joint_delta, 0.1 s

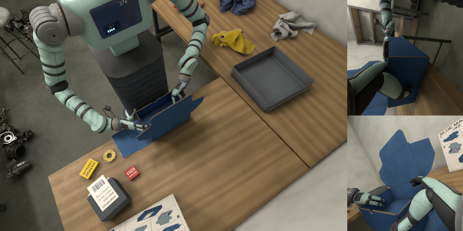R joints -4 29 -21 97 133 -46 -16, 350 -100 908, -11 97 -22, 97 16 20, 81, tips 13 -29 91, 18 108 92, 4 108 93. L joints 8 38 -41 117 44 -43 -37, 376 87 872, 62 -7 -78, -4 99 -12, 5, tips 12 -32 102, 17 -49 104, 3 -50 103. Torso joints 339. Base. Camera 791 -159 1710, -41 19 -89, 53 84 -6

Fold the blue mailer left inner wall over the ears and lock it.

R500500500500500501501499t500499500i500500500m499500500 L498516496493520554475495t505484494i499510496m501507497 B500500500
